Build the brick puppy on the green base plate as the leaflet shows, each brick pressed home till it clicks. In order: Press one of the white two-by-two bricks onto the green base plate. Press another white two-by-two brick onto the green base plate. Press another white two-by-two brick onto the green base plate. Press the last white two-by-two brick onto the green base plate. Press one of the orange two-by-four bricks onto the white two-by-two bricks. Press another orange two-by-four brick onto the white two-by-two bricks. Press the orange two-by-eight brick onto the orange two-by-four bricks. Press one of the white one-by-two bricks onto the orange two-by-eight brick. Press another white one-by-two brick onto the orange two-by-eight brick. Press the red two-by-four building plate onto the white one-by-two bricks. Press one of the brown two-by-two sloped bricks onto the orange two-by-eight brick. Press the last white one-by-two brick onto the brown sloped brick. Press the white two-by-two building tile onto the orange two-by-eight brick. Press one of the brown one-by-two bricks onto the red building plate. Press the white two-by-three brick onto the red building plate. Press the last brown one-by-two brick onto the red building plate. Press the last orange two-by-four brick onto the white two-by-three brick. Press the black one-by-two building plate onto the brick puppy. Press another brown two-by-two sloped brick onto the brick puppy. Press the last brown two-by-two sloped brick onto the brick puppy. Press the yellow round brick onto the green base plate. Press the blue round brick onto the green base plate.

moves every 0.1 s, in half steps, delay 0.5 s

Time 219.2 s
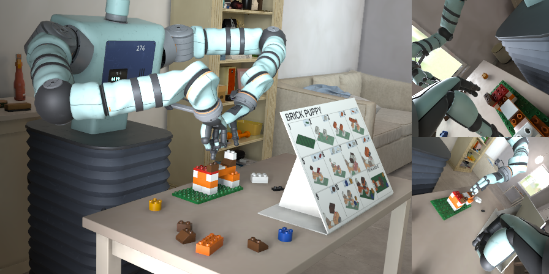C513 R508578544500600500556500583000t518537567i514540605m505537562e427546516 L518585602496600500567503574081t513511603i518411604m503415606e554516683

L547466553500536497500
L556482563500548497500e493496529
L563510568500554497500e497506520
L561538567500556497500e501520504
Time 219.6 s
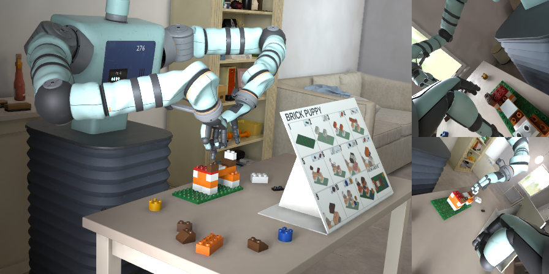C513 R508578544500600500556500583000t518537567i514540605m505537562e427546516 L519583603496600500569503573081t513511603i518411604m504410605e554515685

L556558559500550497500e504530495
L544570549500538497500e505536489
L532572539502528499500
L522564528500520497500
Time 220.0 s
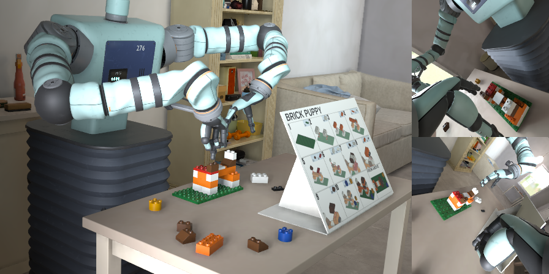C513 R508578544500600500556500583000t518537567i514540605m505537562e427546516 L529577614498600500585502552081t513511603i518411604m504410605e552513693

L514550517500512497500
L508536511502506499500
L503522508
hold
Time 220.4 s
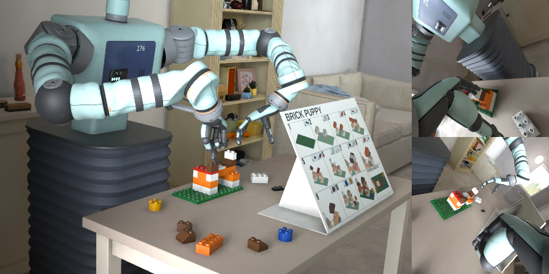C513 R509578544500600500556500583000t518537567i514540605m505537562e427546516 L542589627499600500598501519081t513511603i518411604m504410605e552518694

L497498500499500498500
hold
hold
hold
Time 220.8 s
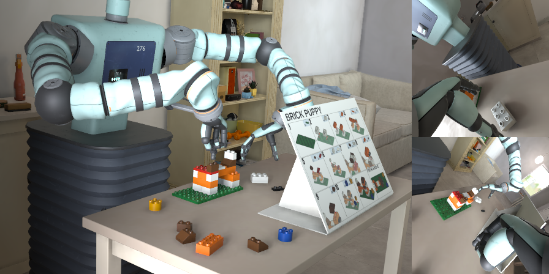C513 R509578544500600500556500583000t518537567i514540605m505537562e427546516 L546601631499600500600501508081t513511603i518411604m504410605e552525693

L497512502t500495501i500505501m500506500
L498528504t500489501i500511501m500511500
L497538502t500487501i500512501m500512500
L497544502t500487500i500512500m500512500
